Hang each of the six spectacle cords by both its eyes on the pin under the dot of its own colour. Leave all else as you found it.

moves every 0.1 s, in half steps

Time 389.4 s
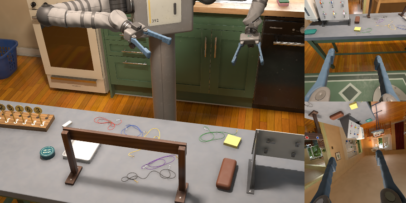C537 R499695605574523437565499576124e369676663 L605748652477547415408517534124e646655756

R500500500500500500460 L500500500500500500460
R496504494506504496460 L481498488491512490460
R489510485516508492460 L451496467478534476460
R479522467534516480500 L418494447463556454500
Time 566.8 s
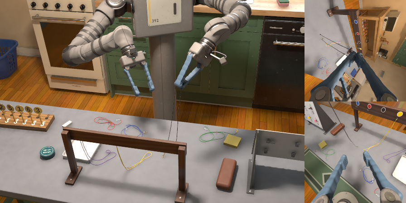C537 R480728573532569436411500455051e393722647 L513700541439559446456419461000e590679650

L500458500
L500448500
L500440500e485462500
L500428500e478454502
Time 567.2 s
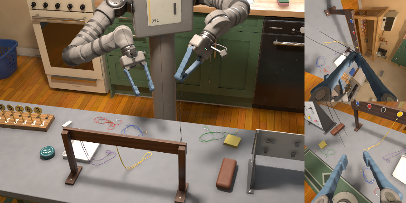C537 R480728573532569436411500455051e393722647 L513692541439559446456419461000e588675650

L500420500
L500416500
L500420500
L497434501
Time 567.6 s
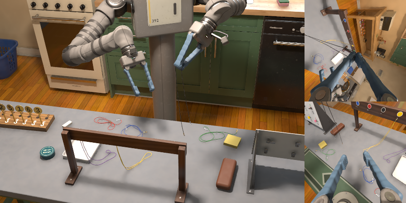C537 R480728573532569436411500455051e393722647 L513679541439559446456419461000e583667650

R503502499 L500452500
R512508492 L500472500
R527518481
R551534465
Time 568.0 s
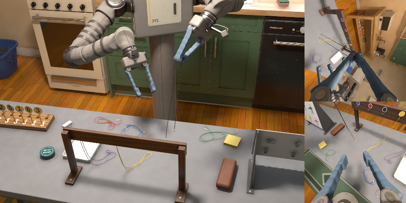C537 R483730572532569436411500455051e394723647 L513674541439559446456419461000e580664650

R576548451
R592560438
R601566433
R603566432
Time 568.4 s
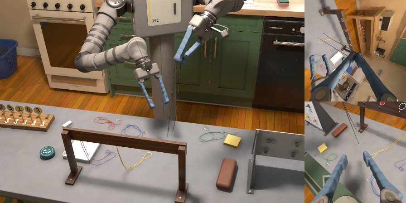C537 R495738563532570436411500455051e408728641 L513674541439559446456419461000e580664650

R600564435
R582552447
R560538460
R535520478
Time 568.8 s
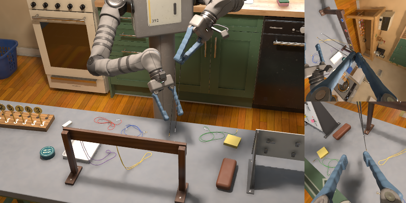C537 R510748553532570436411500455051e422732638 L513674541439559446456419461000e580664650

hold
hold
hold
hold
